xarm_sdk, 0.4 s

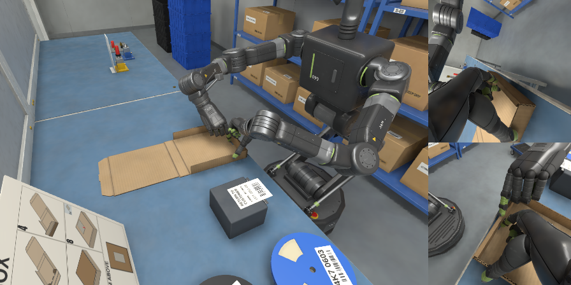R 557 -40 824, -34 -19 -92, -11 98 -16, 68, tips 15 -12 123, 15 99 125, 6 43 74, -10 40 66, -21 39 59. L 561 66 841, 30 -32 -90, 50 86 -13, 72, tips 15 14 121, 15 -103 124, 6 -43 74, -10 -40 66, -22 -39 59. Base. Camera 949 630 1386, -37 -69 -62, -89 46 2
right.set_servo_cartesian([557.2, -39.7, 824.3, -170.1, -20.6, -177.2])
right.set_gripper_position(602)
right.move_thumb(15.1, -12.0, 123.1)
right.move_index(15.3, 98.7, 125.3)
right.move_middle(6.4, 43.3, 74.0)
right.move_ring(-9.6, 40.3, 65.8)
right.move_little(-21.1, 39.5, 59.4)
left.set_servo_cartesian([561.1, 66.2, 841.0, -171.5, 24.5, 153.3])
left.set_gripper_position(638)
left.move_thumb(14.7, 13.7, 121.2)
left.move_index(15.2, -103.1, 124.4)
left.move_middle(6.3, -43.4, 74.2)
left.move_ring(-9.6, -40.1, 65.8)
left.move_little(-21.6, -38.9, 59.4)
base.move(0.0, 0.0, 0.0)

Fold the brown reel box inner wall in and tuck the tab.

right.set_servo_cartesian([556.2, -42.1, 820.0, -169.2, -20.9, -177.2])
right.set_gripper_position(475)
right.move_thumb(15.0, -11.6, 123.1)
right.move_index(16.0, 92.2, 126.7)
right.move_middle(6.4, 43.3, 73.3)
right.move_ring(-9.6, 40.2, 65.8)
right.move_little(-20.9, 39.5, 59.5)
left.set_servo_cartesian([562.5, 65.9, 836.8, -172.4, 24.4, 153.1])
left.set_gripper_position(510)
left.move_thumb(12.2, 9.1, 121.9)
left.move_index(15.9, -90.0, 127.4)
left.move_middle(6.3, -43.4, 74.3)
left.move_ring(-9.7, -40.1, 65.9)
left.move_little(-21.4, -38.9, 59.5)
